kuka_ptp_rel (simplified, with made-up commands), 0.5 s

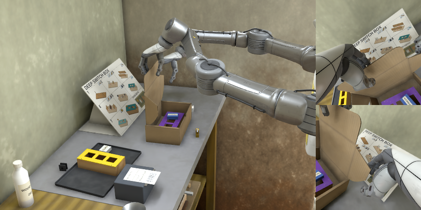R joints 79 52 -68 48 128 -54 -33, 845 -308 1062, 1 35 -94, 80 56 22, 44, tips 14 21 134, 25 80 135, 7 81 135, -12 82 131. L joints 97 5 -60 46 49 -86 68, 810 -117 1174, 1 0 -100, -98 -18 -1, 28, tips 15 -29 134, 25 -73 135, 6 -73 135, -11 -73 132. Torso joints 751. Base. Camera 34 1345 1803, 42 -80 -43, -90 -44 -4

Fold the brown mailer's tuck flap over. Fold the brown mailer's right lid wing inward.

R: PTP_REL {A1 -0.04, A2 0.18, A3 -0.05, A4 0.33, A5 0.01, A6 0.12, A7 0.12}
L: PTP_REL {A1 -0.22, A2 0.04, A3 -0.03, A4 0.21, A5 -0.14, A6 0.04, A7 0.13}
L: GRIP(11.4)
L: SET_thumb({thumb_x 2.0, thumb_y -7.9, thumb_z 0.0})
L: SET_index({index_x 0.0, index_y 9.6, index_z 0.0})
L: SET_middle({middle_x 0.0, middle_y 8.6, middle_z 0.2})
L: SET_ring({ring_x 0.0, ring_y 10.3, ring_z 0.0})
